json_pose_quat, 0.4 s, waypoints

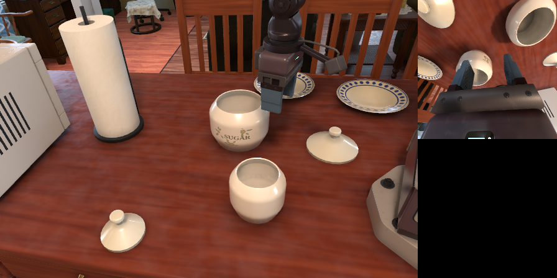R 329 -1 202, 1 0 -100, 1 100 0, 60. Camera 156 507 514, 45 -65 -61, -85 -52 -7
{"arm": {"position": [0.329, -0.001, 0.202], "rotation": [0.007, 0.004, 1.000, 0.000], "gripper": 0.060}}

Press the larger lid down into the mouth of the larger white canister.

{"arm": {"position": [0.248, -0.114, 0.119], "rotation": [0.028, 0.018, 0.999, 0.001]}}
